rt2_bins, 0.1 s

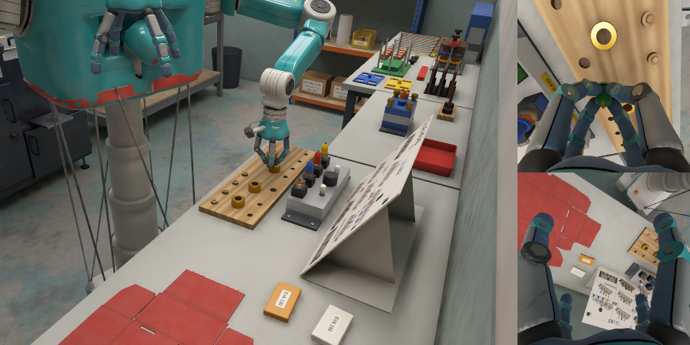R 416 -199 1242, 0 0 -100, 0 100 0, 126, tips 0 -73 123, 72 0 123, 0 72 123, -72 0 123. L 370 213 891, 0 0 -100, -75 -66 0, 13, tips 0 13 123, 13 0 123, 0 -14 123, -14 0 122. Base. Camera 1009 -571 1434, -57 65 -50, 73 68 6

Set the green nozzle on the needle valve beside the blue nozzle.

0 128 128 128 128 128 128 0 128 128 128 128 128 128 128 128 128 128 128 128 144 125 137 128 128 141 255 128 130 128 130 128 129 128 126 129 126 128 129 128 128 128
